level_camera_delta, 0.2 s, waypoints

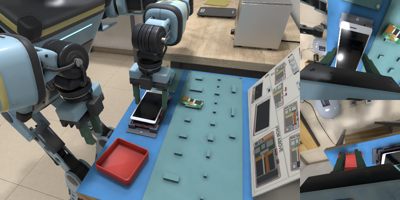R -157 399 386, 9 100 -3, 31 0 95, 29. L -14 425 543, -2 100 0, 95 1 -32, 77. Base. Camera 468, -2 61 79, 100 4 0

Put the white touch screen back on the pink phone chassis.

R500500500500500500501 L500510500501499499492 B500500500
